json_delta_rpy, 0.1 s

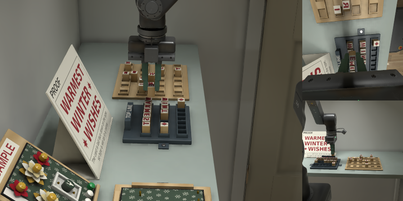R 540 -59 87, 0 0 -100, -100 0 0, 17. Base. Camera 501 1077 597, 3 -90 -44, -100 -4 1

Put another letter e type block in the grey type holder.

{"arm": {"position": {"x": -8.8, "y": 17.5, "z": -2.0}, "grip": 0.09}}
